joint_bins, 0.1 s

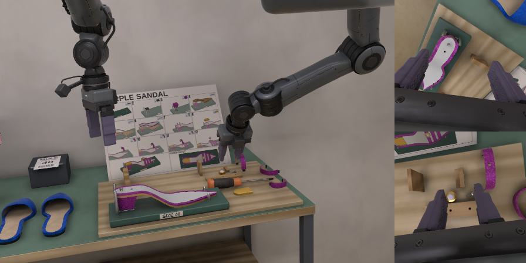R joints 6 38 -49 97 11 -69 -98, 442 -285 79, 44 -30 -84, -60 -80 -3, 44. L joints 90 14 -119 72 -62 9 40, 555 114 231, 0 0 -100, 94 -34 0, 94. Torso joints 665. Base. Camera -291 793 504, 60 -76 -25, -79 -61 -7

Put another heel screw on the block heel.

128 127 129 126 128 126 129 119 128 128 128 128 128 128 128 255 128 128 128 128
